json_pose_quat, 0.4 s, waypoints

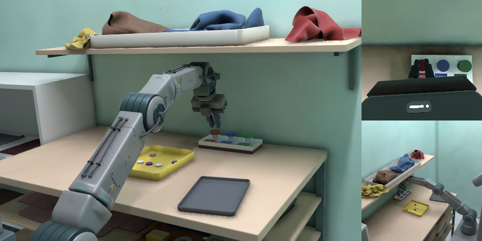R 835 42 77, 49 4 -87, 7 -100 -1, 14. Base. Camera -459 -610 451, 83 51 -24, 51 -86 -6
{"arm": {"position": [0.835, 0.042, 0.077], "rotation": [0.013, -0.966, -0.035, -0.257], "gripper": 0.014}, "base": [0.000, 0.000, 0.000]}

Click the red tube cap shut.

{"arm": {"position": [0.829, 0.042, 0.090], "rotation": [0.013, -0.966, -0.035, -0.256], "gripper": 0.054}}
